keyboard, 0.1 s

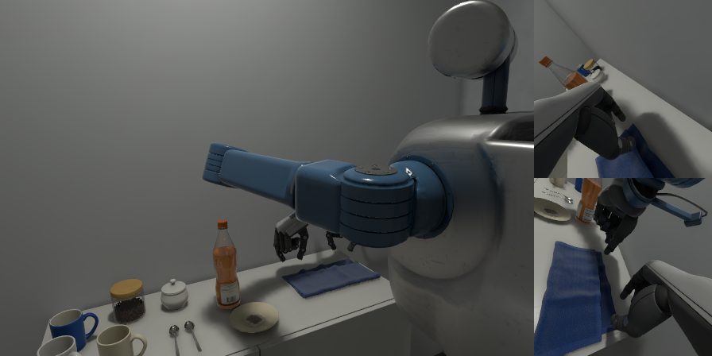R 270 555 1259, -3 100 -2, -97 -2 25, 24, tips 22 35 177, 22 98 178, 9 62 106, -14 57 94, -30 55 85. L 64 550 1179, 0 100 1, 98 0 18, 24, tips 21 -34 177, 21 -98 178, 9 -61 105, -14 -57 94, -31 -55 85. Camera 636, -1 21 98, 100 5 0

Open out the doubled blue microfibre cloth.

R> f1 L> d1 f2 x1
